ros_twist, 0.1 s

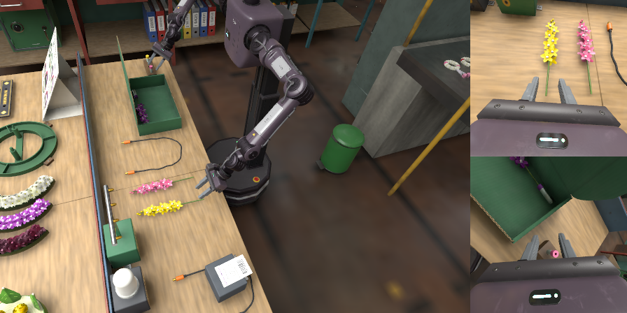R 475 -275 114, 62 14 -77, 71 -50 49, 40. L 461 590 77, 68 -2 -74, -3 -100 0, 40. Base. Camera 680 1289 1187, -29 -57 -76, -93 35 9

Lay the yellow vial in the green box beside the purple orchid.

right_twist: {linear: {x: -0.032, y: -0.055, z: -0.011}, angular: {x: 0.59, y: -0.30, z: -0.24}}
right_gripper: {position: 0.040}
left_twist: {linear: {x: 0.000, y: 0.000, z: 0.000}, angular: {x: 0.00, y: 0.00, z: 0.00}}
left_gripper: {position: 0.040}
cmd_vel: {linear: {x: 0.000, y: 0.000}, angular: {z: 0.00}}
